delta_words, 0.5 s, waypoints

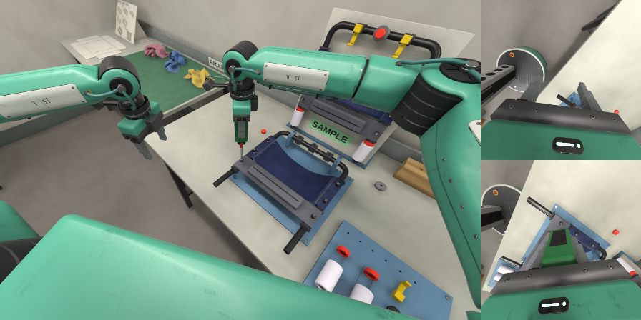R 4 395 451, 1 100 0, -1 0 100, 42. L -256 401 381, 0 100 0, 27 0 96, 72. Base. Head 15 51. Camera 1451, 0 78 63, 100 0 0

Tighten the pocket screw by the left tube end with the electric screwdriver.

R down 5 tipaway 0 close 10 L right 0 B500500500
